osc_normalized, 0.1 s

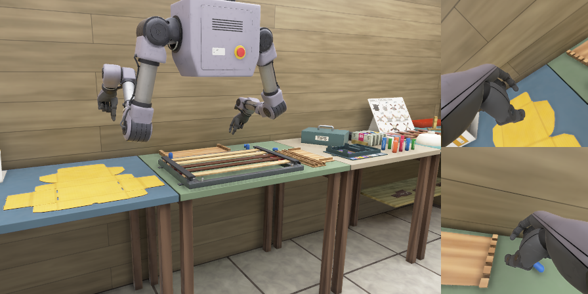R 551 -430 110, 13 36 -92, 95 -32 1, 19, tips 15 23 124, 23 70 125, 5 43 74, -11 40 66, -27 37 59. L 430 298 259, 0 0 -100, -100 -1 0, 26, tips 15 -18 124, 23 -75 125, 5 -43 74, -11 -40 66, -27 -38 59. Base. Camera -1111 627 462, 84 -49 -22, -50 -86 0

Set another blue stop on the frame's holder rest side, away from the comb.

[0.000, 0.000, 0.000, 0.000, 0.000, 0.000, 0.60, 0.000, 0.000, 0.000, 0.000, 0.000, 0.000, 0.000, 0.000, 0.000, 0.000, 0.000, 0.000, 0.000, 0.000, 0.000, 0.000, 0.000, 0.000, 0.000, 0.000, 0.000, 0.46, 0.000, 0.000, 0.000, 0.000, 0.000, 0.000, 0.000, 0.000, 0.000, 0.000, 0.000, 0.000, 0.000, 0.000, 0.000, 0.040, 0.007, -0.028]
